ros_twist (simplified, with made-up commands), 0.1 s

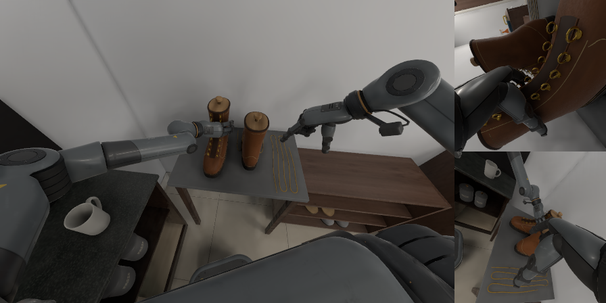R 363 -323 306, 2 0 -100, 68 73 1, 71, tips 17 -13 122, 29 105 123, 6 44 75, -13 40 67. L 674 -131 153, 80 -42 -42, 46 89 1, 96, tips 17 13 122, 29 -106 123, 6 -107 125, -18 -107 121. Base. Camera 125 -21 632, 62 -17 -76, -27 -96 0

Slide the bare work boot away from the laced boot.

right_twist: {linear: {x: 0.000, y: 0.000, z: 0.000}, angular: {x: 0.00, y: 0.00, z: 0.00}}
right_gripper: {position: 0.071}
right_thumb: {thumb_x: 0.000, thumb_y: 0.000, thumb_z: 0.000}
right_index: {index_x: 0.000, index_y: 0.000, index_z: 0.000}
right_middle: {middle_x: 0.000, middle_y: 0.000, middle_z: 0.000}
right_ring: {ring_x: 0.000, ring_y: 0.000, ring_z: 0.000}
left_twist: {linear: {x: 0.008, y: -0.006, z: 0.000}, angular: {x: 0.00, y: 0.00, z: 0.00}}
left_gripper: {position: 0.096}
left_thumb: {thumb_x: 0.000, thumb_y: 0.000, thumb_z: 0.000}
left_index: {index_x: 0.000, index_y: 0.000, index_z: 0.000}
left_middle: {middle_x: 0.000, middle_y: 0.000, middle_z: 0.000}
left_ring: {ring_x: 0.000, ring_y: 0.000, ring_z: 0.000}
cmd_vel: {linear: {x: 0.000, y: 0.000}, angular: {z: 0.00}}
